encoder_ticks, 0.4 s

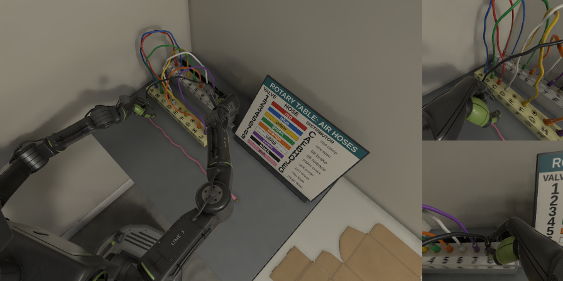R joints 87 23 -107 48 63 -30 103, 776 -180 121, 40 51 -76, 78 -63 -1, 2, tips 17 35 124, 21 58 127, 6 45 63, -10 44 56, -22 42 51. L joints 47 23 -47 91 24 -64 100, 632 59 100, 30 -67 -68, -83 -54 16, 13, tips 14 -27 125, 15 -68 126, 6 -43 74, -10 -41 66, -21 -39 59. Torso joints 458. Base. Camera 204 -361 1034, 39 15 -91, 38 -92 1
3039,2306,836,2599,2761,1704,3220,2,17,35,124,21,58,127,6,45,63,-10,44,56,-22,42,51,2585,2314,1509,3080,2324,1320,3188,13,14,-27,125,15,-68,126,6,-43,74,-10,-41,66,-21,-39,59,458,0,0,2048

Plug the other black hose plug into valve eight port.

3028,2300,840,2576,2772,1714,3201,0,22,54,117,20,37,118,6,45,63,-10,43,55,-22,42,51,2586,2314,1509,3079,2325,1319,3188,14,15,-27,125,15,-67,126,6,-44,74,-10,-41,66,-21,-39,59,458,0,0,2048
